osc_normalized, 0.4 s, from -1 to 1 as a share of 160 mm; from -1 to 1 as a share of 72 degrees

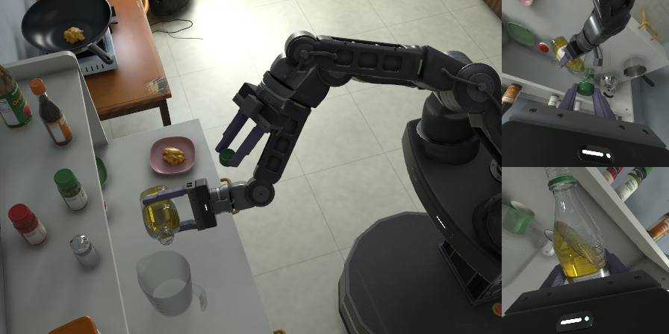R 842 -151 935, 99 -12 -11, 2 -58 82, 73. L 653 -121 1140, 68 24 -69, -34 94 0, 35. Camera 801 536 2048, -16 -55 -82, -95 31 -1

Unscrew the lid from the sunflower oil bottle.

[0.112, -0.014, -0.019, -0.134, -0.003, -0.036, -0.22, 0.000, 0.000, 0.000, 0.000, 0.000, 0.000, 1.00]
